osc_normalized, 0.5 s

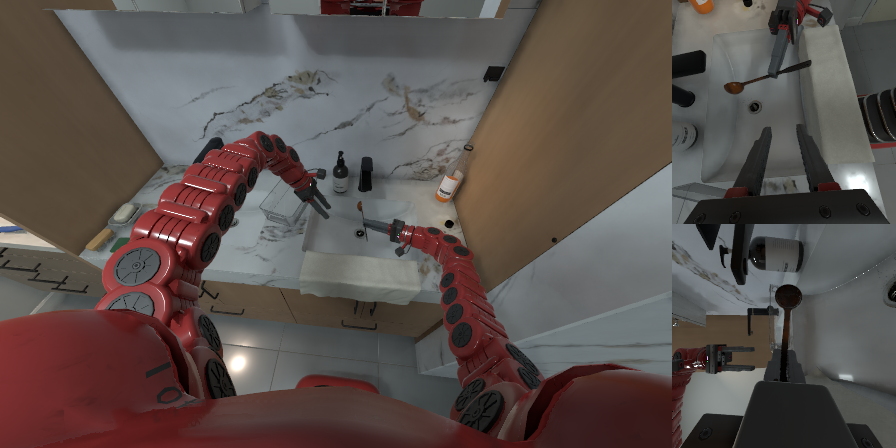R 696 -52 74, 36 92 -16, -12 -13 -98, 8. L 683 96 141, 0 -51 -86, -100 1 0, 36. Camera 160 8 738, 62 6 -79, 10 -99 0

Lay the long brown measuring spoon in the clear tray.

[-0.063, 0.135, -0.059, -0.441, -0.486, 0.383, 1.00, 0.000, 0.000, 0.000, 0.000, 0.000, 0.000, 0.11]
